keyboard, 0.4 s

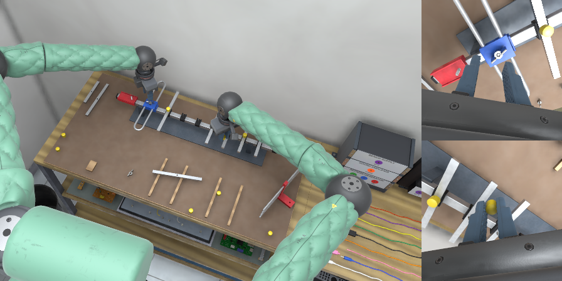R 139 1290 785, 0 100 -1, -88 0 -48, 15. L -165 1282 967, 0 100 0, 49 0 -87, 32. Camera 1455, 6 86 51, 100 -7 0

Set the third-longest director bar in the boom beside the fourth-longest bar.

R> d25 f6 w44 q1 x15 L> a88 f6 w40 q15
